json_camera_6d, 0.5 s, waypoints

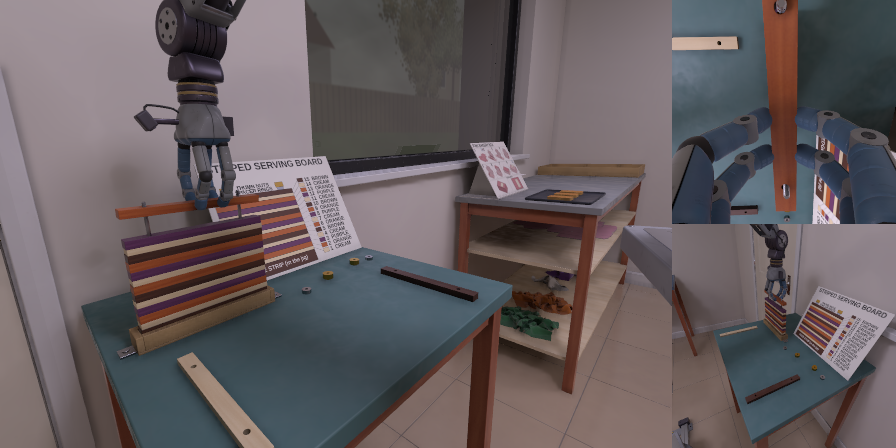R -215 -41 550, 1 97 22, -69 -16 71, 16, tips 19 -16 145, 18 16 145, -18 16 145, -18 -16 145. Base. Camera 1132, -4 -97 -23
{"arm": {"position": [-0.215, -0.041, 0.550], "rotation": [-0.727, 0.157, -0.668, -0.686, -0.159, 0.710], "gripper": 0.016, "thumb": [0.019, -0.016, 0.145], "index": [0.018, 0.016, 0.145], "middle": [-0.018, 0.016, 0.145], "ring": [-0.018, -0.016, 0.145]}, "base": [0.000, 0.000, 0.000]}

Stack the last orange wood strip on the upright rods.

{"arm": {"position": [-0.214, -0.014, 0.556], "rotation": [-0.723, 0.180, -0.667, -0.689, -0.131, 0.713], "gripper": 0.001, "thumb": [0.019, 0.004, 0.135], "index": [0.018, -0.015, 0.129], "middle": [-0.018, -0.016, 0.129], "ring": [-0.018, 0.014, 0.129]}, "base": [0.000, 0.000, 0.000]}
